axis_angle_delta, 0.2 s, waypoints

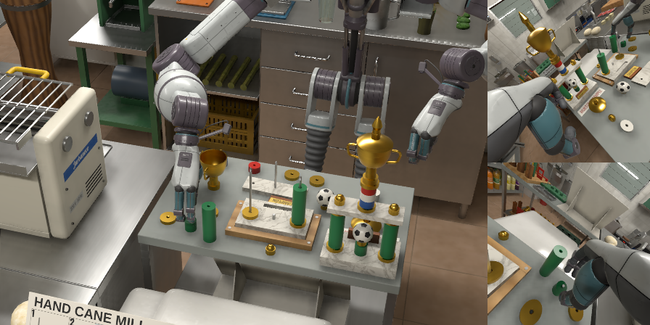R 785 -292 71, 1 -1 -100, 99 10 0, 44, tips 21 26 153, 34 90 155, 9 90 154. L 577 270 204, 0 0 -100, -94 33 0, 29, tips 24 -24 133, 24 -92 135, 9 -54 93. Base. Camera 2157 236 1273, -78 -22 -58, -27 96 0

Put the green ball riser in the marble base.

right position: 0.0 0.0 -2.6; rotation: -0.22 -0.98 -0.02 0.1; thumb: 0.0 0.0 0.0; index: 0.0 0.0 0.0; middle: 0.0 0.0 0.0
left position: 0.0 0.0 0.0; gripper: 3.0; thumb: 0.0 0.1 0.0; index: 0.0 0.0 0.0; middle: 0.0 0.0 0.0
base: 0.0 0.0 0.0
